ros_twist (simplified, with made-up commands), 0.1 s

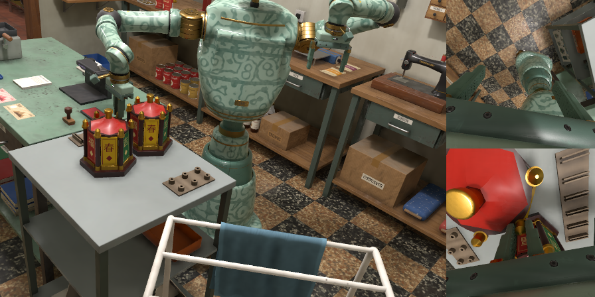R 392 -469 173, 0 0 -100, -79 -61 0, 17. L 353 239 409, 1 0 -100, 0 -100 0, 110. Base. Camera 1761 -277 852, -86 12 -50, 6 99 13

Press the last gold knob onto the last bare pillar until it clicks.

right_twist: {linear: {x: 0.006, y: 0.002, z: -0.001}, angular: {x: 0.00, y: 0.00, z: 0.00}}
right_gripper: {position: 0.038}
left_twist: {linear: {x: 0.000, y: 0.000, z: 0.000}, angular: {x: 0.00, y: 0.00, z: 0.00}}
left_gripper: {position: 0.110}
cmd_vel: {linear: {x: 0.000, y: 0.000}, angular: {z: 0.00}}
